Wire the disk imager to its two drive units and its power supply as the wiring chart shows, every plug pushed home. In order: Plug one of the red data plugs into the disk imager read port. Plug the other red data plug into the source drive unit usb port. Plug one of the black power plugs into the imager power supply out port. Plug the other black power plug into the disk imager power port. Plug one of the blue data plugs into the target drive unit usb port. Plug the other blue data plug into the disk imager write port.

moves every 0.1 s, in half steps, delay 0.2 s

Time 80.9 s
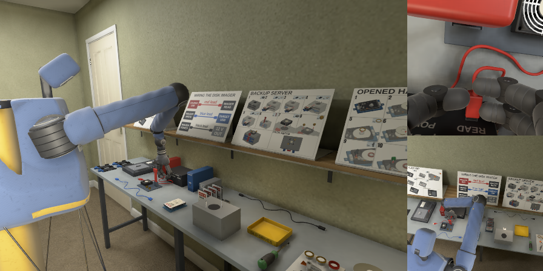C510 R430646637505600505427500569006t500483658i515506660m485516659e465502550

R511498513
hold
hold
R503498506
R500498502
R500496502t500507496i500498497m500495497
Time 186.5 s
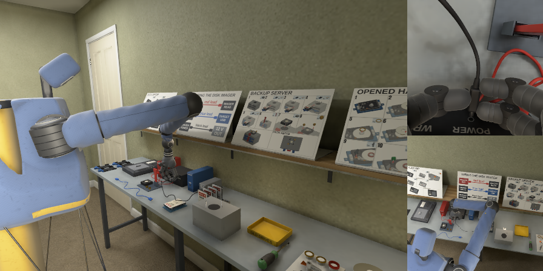C510 R440646626498599510427492568007t500484658i515514659m485512660e481514528

hold
hold
R500498500
hold
hold
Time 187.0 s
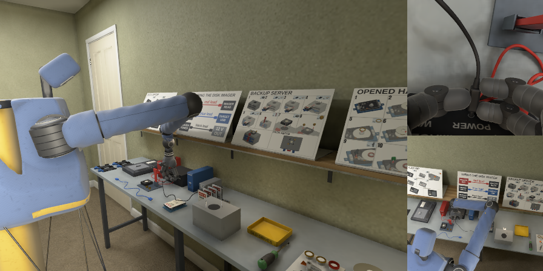C510 R440646627498599510427492568007t500484658i515514659m485512660e481514529

R500498502
R502498504
R503498506
R503498506
hold
R502498504
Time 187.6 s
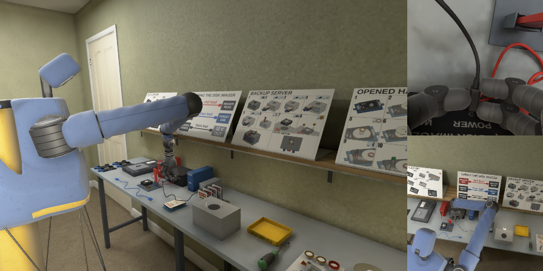C510 R441646628498599510427492567007t500484658i515514659m485512660e481514529

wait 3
R505498506
Rt500507497i500493496m500494497
R500498502t500505498i500495497m500495498
Rt500502499i500498499m500498499
Rt500499500i500501500m500501500
Rt500498500i500502500m500502500
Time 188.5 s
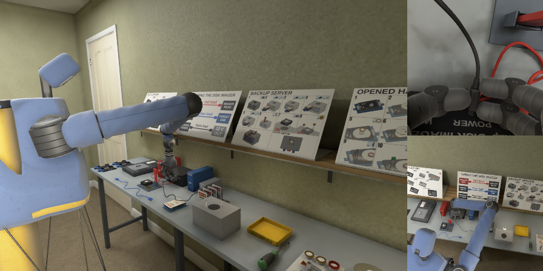C510 R441646628499599510426492567007t500484658i515514659m485513660e481514529

Rt500497500i500503500m500503500
hold
Ri500501500
Rm500503501
R498496502
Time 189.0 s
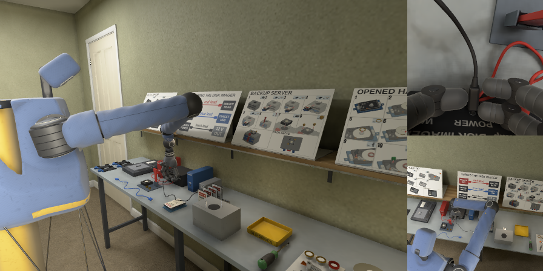C510 R441646628498599510427492567013t500480658i515517659m485514659e481515529

R494496497502502500500
R487496491t500501500m500503501
R489498491500502498500m500502500
R494498497m500502500
R496498500500500500500t500500501i500501501
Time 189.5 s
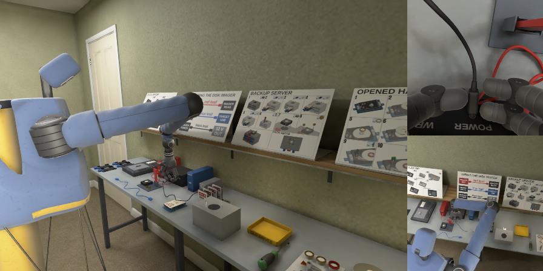C510 R440646626499599511427492568014t500481658i515517659m485517660e482515528

hold
Rt500505501i500496501m500495500
Rt500505500
Rt500505500i500495500m500495500
Rt500499500i500495500m500500499
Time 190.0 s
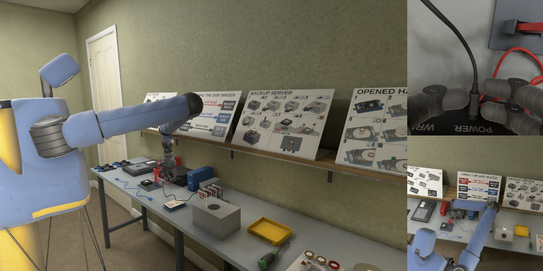C510 R440646626499599511427492568011t500483659i515516660m485516660e482515528

Ri500495500m500500499
Ri500495500
Ri500495500
Ri500494499
Ri500494499
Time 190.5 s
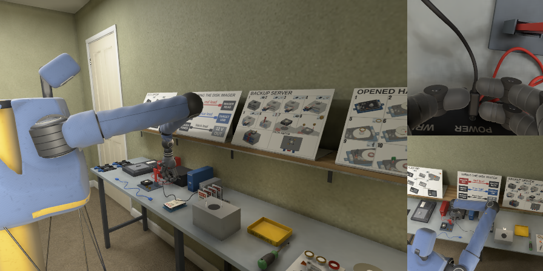C510 R440646626499599511427492568008t500483659i515510661m485515660e482515528

Rt500503498i500498498m500499499
Rt500507497i500496497m500496499
Rt500510495i500494495m500494497
R498498502t500510495i500493495m500493497
R500496504
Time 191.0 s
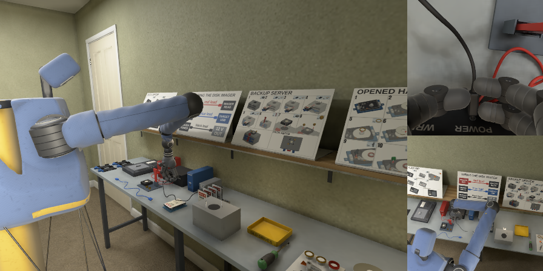C510 R440646626499599511427492568005t500484659i515507661m485514660e482515528

R503496506i500493496
R505496508
R507496509e497498506
R509496511e495496509
R509494513
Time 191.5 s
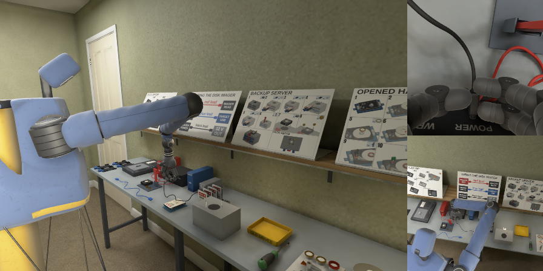C510 R440646626499599511427492568004t500484658i515507660m485514660e482515528

R509494511
R509496511
hold
R505496506
hold
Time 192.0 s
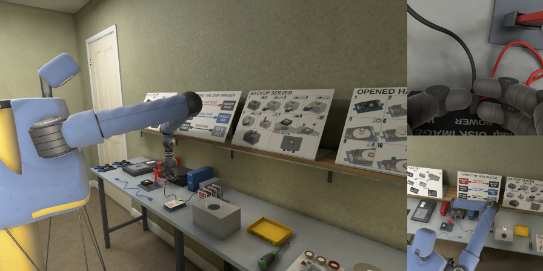C510 R441645628499599511427492568003t500485658i515507660m485514659e481514528

hold
R502496504
R500496502
R500494502t500505497i500497498m500497498
Rt500499499i500506500m500502500
R500492504t500495500i500511500m500505500
R500490502t500498500i500508500m500502500
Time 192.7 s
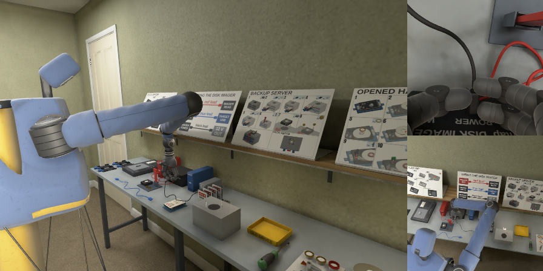C510 R441645628499599511427492568004t500485659i515507660m485514660e481513528

R494480497t500490500i500515500m500511500
R489464487500502500500t500492500i500510500m500511500
R493452467498512500500i500506500m500508500
R499450446496526502500m500502500
R506462435494540505500e517482448
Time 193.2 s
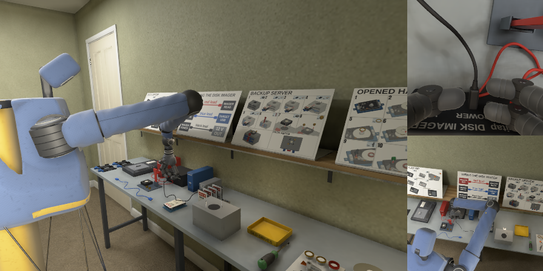C510 R440641626499599511428492569026t500475658i515524660m485524660e482511526

R506478435492552505500m500499500e518494452
R500490440492560505500e516508460
R495500448492560505500e515516468
R494504452492560503500e514518475
R492506457492560503500e510518481
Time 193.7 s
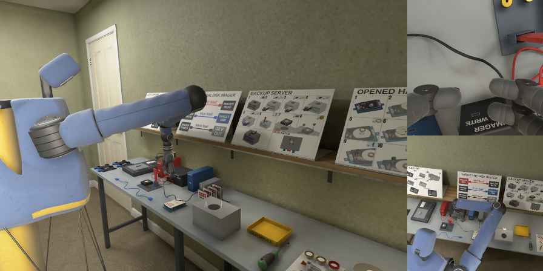C510 R442632610500600508462493592030t500473658i515525660m485526660e486507513

R488510461494558503500e507518487
R483512467494558501500e507524493
R479514472494560499500e500502504
R480518476494558499500e491482515
R480514480496550498500e495492511
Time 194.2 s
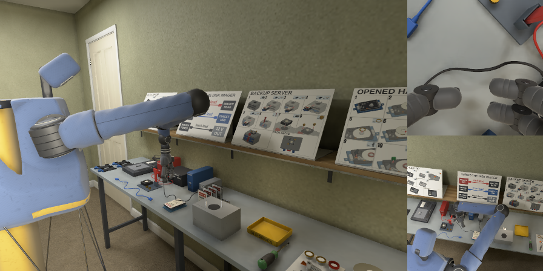C510 R439635598500600502518498598029t500473658i515525660m485525660e489512508

R482512482496544498500e502512504
R489508485496532498500e502516504
R491506491498522500500e502512500
Re502508498
R496498500500502500500
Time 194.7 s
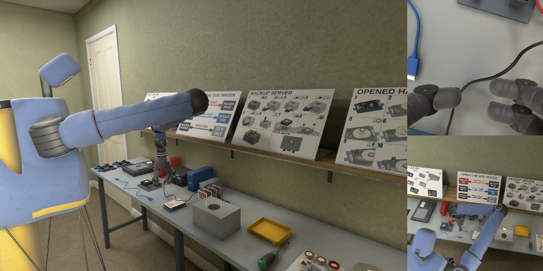C510 R435639592502600498560500580029t500473658i515525660m485525660e488511511

hold
hold
B496499500
B484496500
B469492500
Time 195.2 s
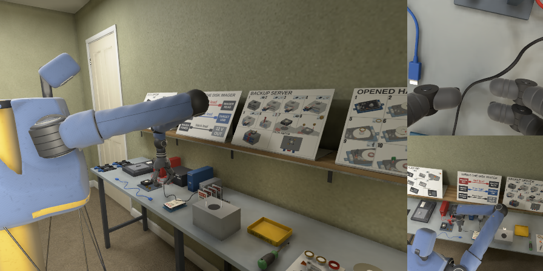C510 R435640591502600498564501577029t500473658i515525660m485525660e488511511

B459489500
B456489500
B460490499
B471492499
B485496500
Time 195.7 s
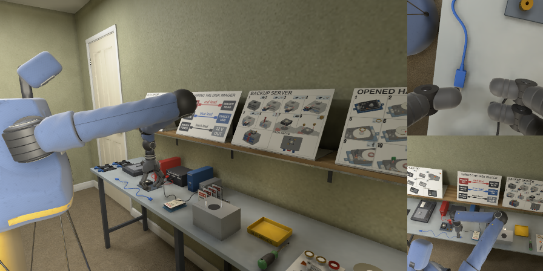C510 R419639577502600498564500577029t500473658i515525660m485525660e475511499

hold
hold
hold
hold
hold
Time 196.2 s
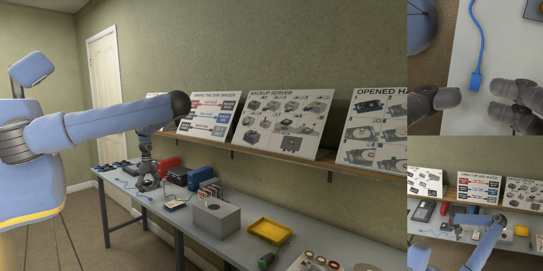C510 R417640574501600498564501577029t500473658i515525660m485525660e469512493

hold
hold
R500514502
R500528502
R502536502500502498500
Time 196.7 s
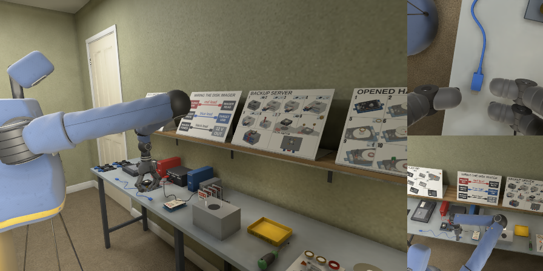C510 R416640574502600498564501577029t500473658i515525660m485525660e469511493

R502538502
R500536502
R500530502e502524504
R498524500500502500500e502516502
R498518500
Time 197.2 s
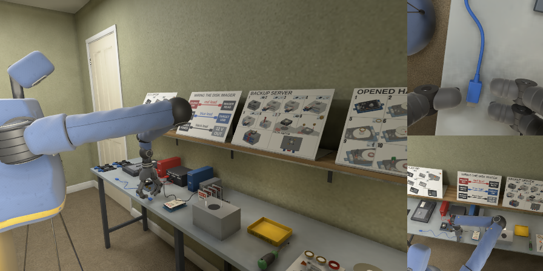C510 R417650574502600497564501577029t500473658i515525660m485525660e470519495

R500516500
R500514500
R498508500
Rt500504501i500496502m500496501
hold
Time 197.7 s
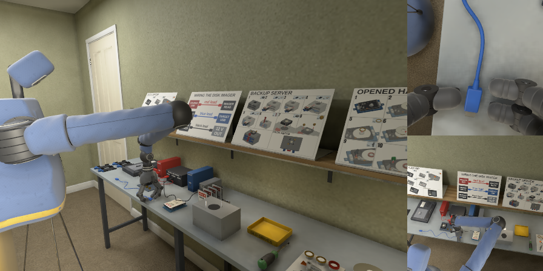C510 R417655574502600498565500576029t500473658i515524659m485525659e470522496

R498508498t500504501m500496501
Rt500503500i500496501m500496500
Ri500496501m500495500
Rt500503501i500496501
Rt500503501i500496501m500496501
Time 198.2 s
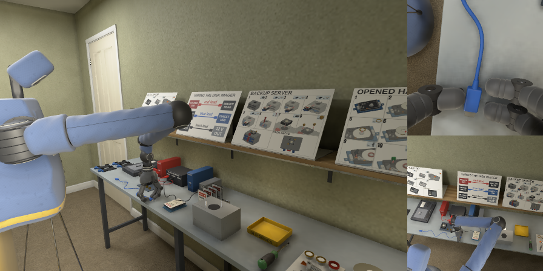C510 R417655574502600498565500576020t500478658i515520659m485520659e470522496

Rt500503501m500496501
Rt500499501i500501502m500496501
Rt500499500i500500501m500499500
Rt500503499i500498500m500498499
Rt500506498i500496499m500497498
